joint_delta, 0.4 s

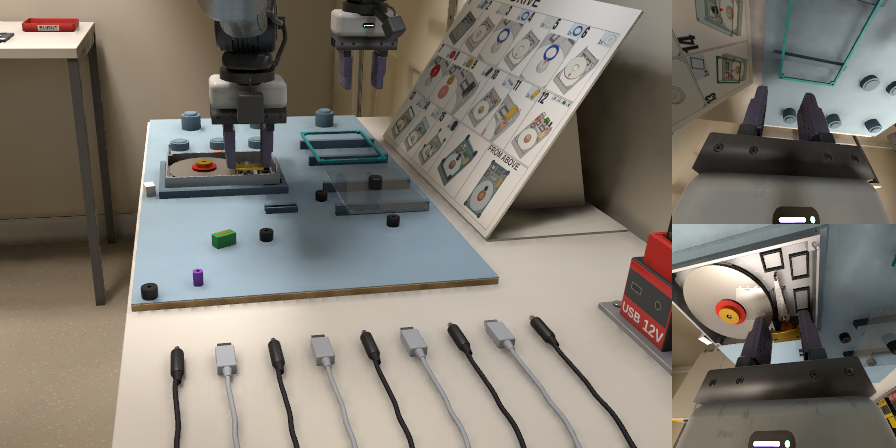R joints 1 9 -94 81 0 -72 -9, 20 37 51, -1 0 -100, 98 22 -1, 35. L joints -11 45 -52 108 17 -66 -21, 171 249 113, 0 0 -100, -97 -22 0, 39. Torso joints 672. Base. Camera 144 -859 347, 0 92 -40, 100 2 3

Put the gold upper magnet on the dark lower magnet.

R499494501476500518499466 B500500500
